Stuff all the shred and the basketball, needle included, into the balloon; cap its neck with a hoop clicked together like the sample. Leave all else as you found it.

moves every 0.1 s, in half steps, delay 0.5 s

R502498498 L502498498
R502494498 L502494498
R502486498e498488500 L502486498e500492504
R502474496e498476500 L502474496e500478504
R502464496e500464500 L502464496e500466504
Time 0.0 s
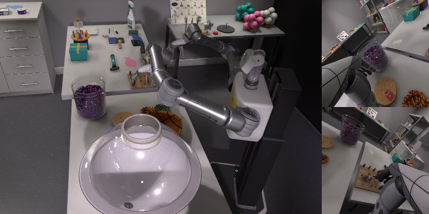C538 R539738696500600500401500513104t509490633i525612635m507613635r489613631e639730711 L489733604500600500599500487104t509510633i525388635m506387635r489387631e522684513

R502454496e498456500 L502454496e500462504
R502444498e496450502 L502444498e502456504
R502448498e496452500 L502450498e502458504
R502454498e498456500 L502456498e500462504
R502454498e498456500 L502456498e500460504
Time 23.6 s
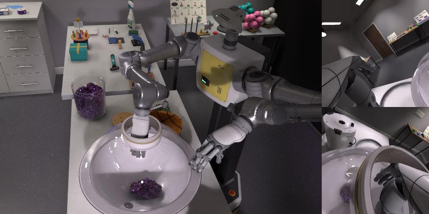C538 R494711458504597525482526405078t511504634i524598635m507598635r489599631e473670555 L546672402469593478575538554104t509510633i525388635m506387635r489387631e667640438

R500388504t501517499i500491500m500496499
R492392517500502500500t501518498i500489499m500494499
R479404536498504500500t499494500i500503500m500499500
R460440565498506502500m500502501
R448476586496508502500
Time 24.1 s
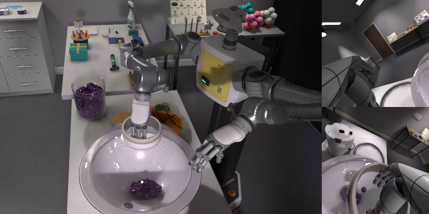C538 R494689459505597526482526405060t512513634i524589635m507590635r489590631e475657554 L546672402469593478575538554104t509510633i525388635m506387635r489387631e667640438

R442500595496510500500e449510584
R442510595496512500500
R444514596498512502500
R444514596498510502500
R444514596498510500500
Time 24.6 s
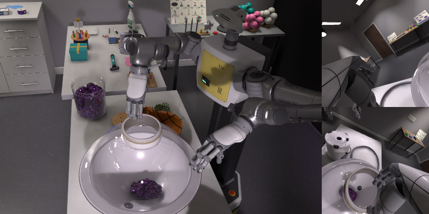C538 R487670470504597523478524405058t513514634i525588635m507588635r489590631e471648563 L546672402469593478575538554104t509510633i525388635m506387635r489387631e667640438

R442518595498510500500
R442520595498510500500
R442524595498510500500
R444524596498510500500
R446526594500510500500e498516596
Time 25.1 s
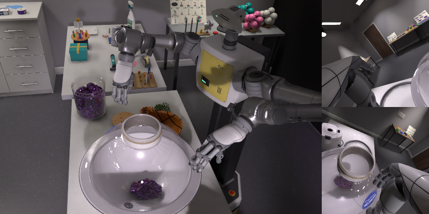C538 R472674494506598519468520407059t512513634i525589635m507588636r489590631e459653589 L546672401469593478575538554104t509510633i525388635m506387635r489387631e667640438

R448528594500508500500e504512595
R448532594500508500500
R448534592500510500500
R446536590500510500500
R448538590502508500500
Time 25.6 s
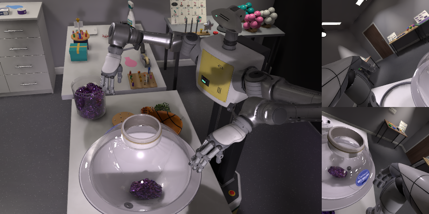C538 R457680518507599515460517410059t512513634i524589635m507588636r489590631e456658616 L546672402469593478575538554104t509510633i525388635m506387635r489387631e667640438

R450542590502508498500
R450542588500508498500
R450544588502508500500
R452546588502508500500
R452546588502508500500
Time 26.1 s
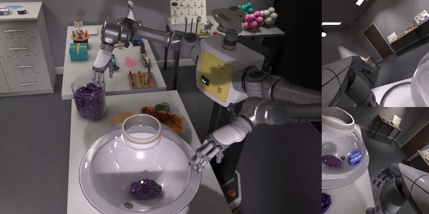C538 R443689542508599515453517413059t512513634i524589635m507588636r489590631e460662641 L546672402469593478575538554104t509510633i525388635m506387635r489387631e667640438

R450546588502508500500
R450544586502508500500e532490549
R452546586502508500500
R452544586502508500500
R452546586500508500500
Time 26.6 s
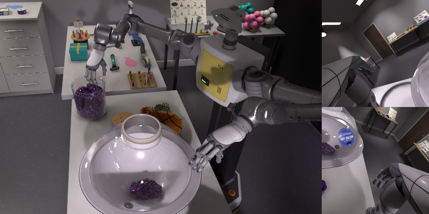C538 R430701564510598515447518417059t512513634i524589635m507588636r489590631e469663660 L546672402469593478575538554104t509510633i525388635m506387635r489387631e667640438

R452546588500508500500
R452546586502508500500
R452544586502508500500
R452546586502508500500
R452544586502508500500
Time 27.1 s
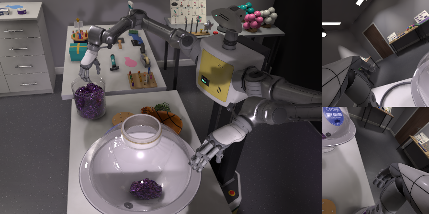C538 R417714587512598515441519421059t512513634i524589635m507588636r489590631e477661671 L546671402469593478575538554104t509510633i525388635m506387635r489387631e667640438

R457540579502506500500
R462534569502506500500
R474526550
R485514531
R495506514500502502500
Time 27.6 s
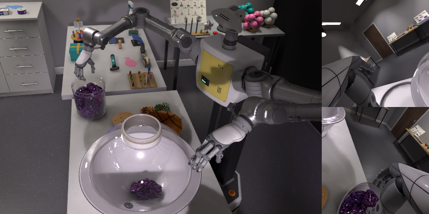C538 R404726610514598515436521426059t512513634i524589635m507588636r489590631e481662676 L546671402469593478575538554104t509510633i525388635m506387635r489387631e667640438

hold
hold
hold
hold
hold
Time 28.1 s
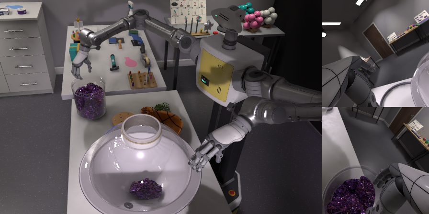C538 R398733621515598515434521428059t512513634i524589635m507588636r489590631e481664676 L546671402470593478575538554104t509510633i525388635m506387635r489387631e667640438

hold
R502496498
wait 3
R526514506513506493500t500497500i500503500m500503499r500502500
R545534512523510484500t499494500i500506500m500507499r500506500
R547554512526510482500t498491500i500509500m500510500r500509500
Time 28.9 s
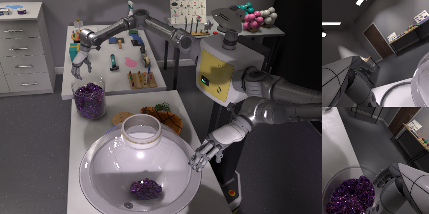C538 R398732621514598515434521428059t512513634i524589635m507588636r489590631e481664676 L546671402470593478575538554104t509510633i525388635m506387635r489387631e667640438

R537568509519508486500e487520487
R524582506513506491500e487530487
R510584503
R504590502
R502588502
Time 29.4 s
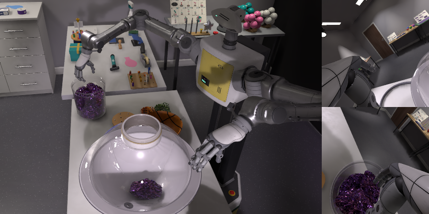C538 R405739623523594526432535435071t512508634i525595635m507595635r489595631e480665676 L546671402469593478575538554104t509510633i525388635m506387635r489387631e667640438

R502586502
R502580500
R504562500
R502540500r500501500
R502520500
